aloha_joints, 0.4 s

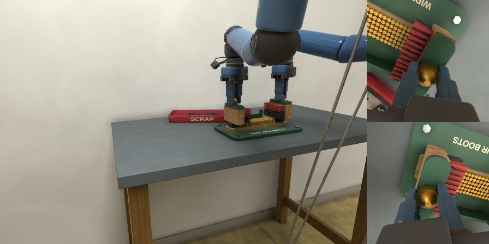R joints -14 8 98 0 -106 168, 470 -116 948, 0 0 -100, -44 90 0, 27. L joints -17 9 96 0 -105 -147, 473 98 948, 0 0 -100, -28 96 0, 27. Torso joints 812. Base. Camera -252 552 1083, 92 -32 -25, -34 -94 -3
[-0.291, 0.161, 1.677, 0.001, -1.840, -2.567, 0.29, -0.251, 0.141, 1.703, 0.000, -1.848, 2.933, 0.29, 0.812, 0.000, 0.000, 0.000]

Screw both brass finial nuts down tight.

[-0.291, 0.159, 1.679, 0.001, -1.840, -2.566, 0.45, -0.253, 0.134, 1.711, -0.003, -1.841, 2.934, 0.45, 0.812, 0.000, 0.000, 0.000]
